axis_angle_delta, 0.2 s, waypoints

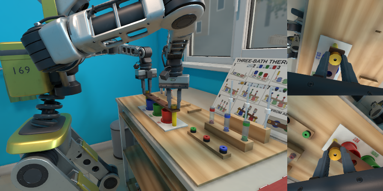R 427 -92 108, 0 0 -100, -81 59 0, 25. L 402 197 107, 0 0 -100, 98 18 0, 25. Base. Camera 144 -662 325, 26 93 -26, 96 -28 -5

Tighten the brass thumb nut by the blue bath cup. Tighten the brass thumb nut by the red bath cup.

right position: -0.1 0.0 0.0; rotation: 0.00 0.00 -1.00 29.1; gripper: 1.5
left position: 0.0 0.0 0.0; rotation: 0.00 0.00 -1.00 28.7; gripper: 1.5
base: 0.0 0.0 0.0
